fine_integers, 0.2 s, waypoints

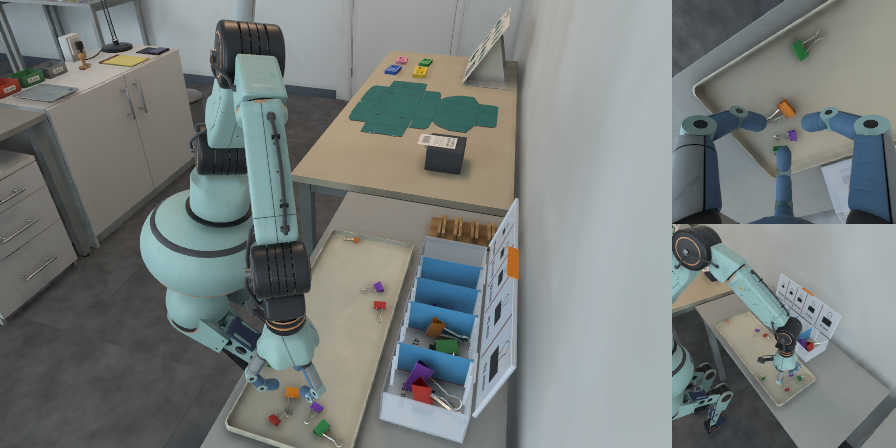R 262 -444 48, 0 0 -100, 88 47 0, 42, tips 0 -29 133, 25 15 133, -25 14 132. Base. Camera 443 -885 714, -19 79 -59, 97 23 0
26207,-44375,4767,16117,26921,35,4222,0,-2922,13262,2517,1450,13250,-2522,1446,13229,0,0,0

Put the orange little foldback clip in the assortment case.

25931,-44224,1887,16071,26968,47,3231,0,-2347,13261,2123,1253,13249,-2127,1248,13228,9,1,0
